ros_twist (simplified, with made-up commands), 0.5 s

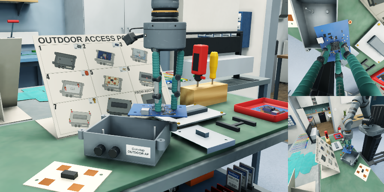R 473 219 119, 0 -1 -100, 98 -20 0, 35. Camera -75 696 314, 77 -59 -24, -60 -80 1

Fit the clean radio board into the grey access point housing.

twist: {linear: {x: 0.013, y: 0.154, z: -0.034}, angular: {x: 0.00, y: 0.01, z: -0.41}}
gripper: {position: 0.027}
